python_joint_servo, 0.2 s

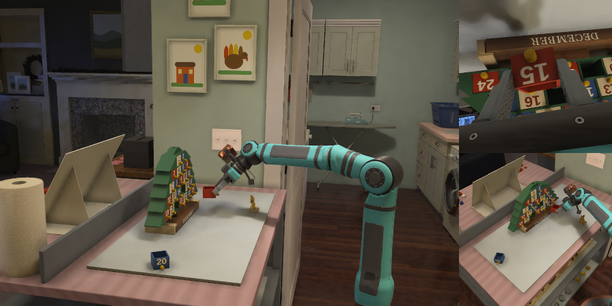R joints 21 -6 100 36 56 -56, 709 -133 125, 65 27 -71, -38 93 0, 50. Base. Camera 71 1576 638, 31 -93 -19, -95 -32 2
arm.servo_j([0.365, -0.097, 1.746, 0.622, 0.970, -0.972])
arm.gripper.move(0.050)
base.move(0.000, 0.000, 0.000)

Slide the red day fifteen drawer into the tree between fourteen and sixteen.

arm.servo_j([0.213, -0.112, 1.734, 0.390, 0.810, -0.567])
arm.gripper.move(0.044)
